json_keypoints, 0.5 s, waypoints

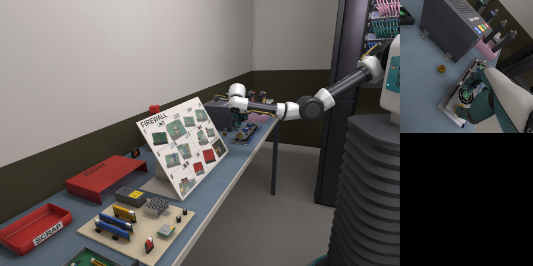R 586 -302 84, 1 0 -100, -12 -99 0, 37, tips 15 21 124, 24 73 126, 6 72 125, -10 40 66, -21 39 60. Base. Camera 563 857 479, 18 -92 -34, -98 -16 -6
{"arm": {"points": [585.4, -301.9, 203.8, 589.7, -273.7, 83.9, 582.6, -330.3, 83.8], "thumb": [14.9, 20.5, 124.2], "index": [23.7, 72.8, 125.6], "middle": [6.2, 72.4, 124.9], "ring": [-10.0, 39.9, 66.2], "little": [-21.1, 39.2, 59.6]}, "base": [0.0, 0.0, 0.000]}

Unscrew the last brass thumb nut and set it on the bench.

{"arm": {"points": [570.6, -284.6, 194.9, 583.5, -259.0, 75.0, 558.1, -310.0, 74.9], "thumb": [15.0, 20.6, 124.2], "index": [23.8, 73.0, 125.2], "middle": [6.3, 72.6, 124.9], "ring": [-10.0, 39.8, 66.2], "little": [-20.7, 39.2, 59.7]}, "base": [0.0, 0.1, 0.000]}
